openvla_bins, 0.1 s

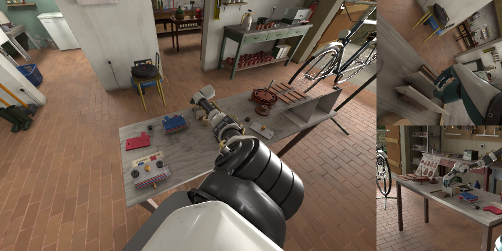R 111 -151 970, 27 54 80, -39 -69 61, 8, tips 15 35 124, 23 59 125, 6 59 125, -10 40 66, -21 39 60. Base. Head -50 49. Camera 729, 0 -66 -76

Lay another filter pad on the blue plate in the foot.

128 128 128 128 128 128 1 128 129 128 128 127 128 128 127 128 128 128 128 128 128 128 128 128 128 128 128
